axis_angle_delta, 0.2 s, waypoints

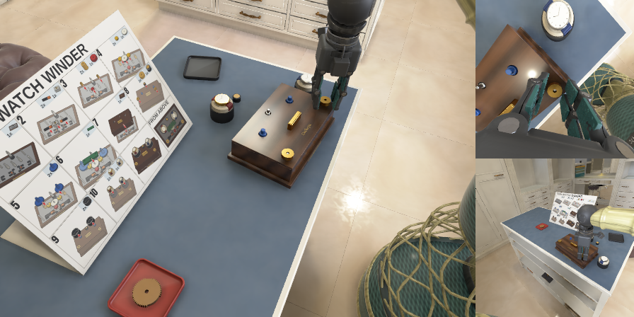R 573 -169 87, 0 0 -100, -100 1 0, 33. Base. Camera 768 518 653, 0 -65 -76, -100 -4 3

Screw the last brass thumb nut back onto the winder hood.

position: 0.0 -0.1 0.0; rotation: 0.00 0.00 1.00 48.4
base: -0.1 0.0 0.0
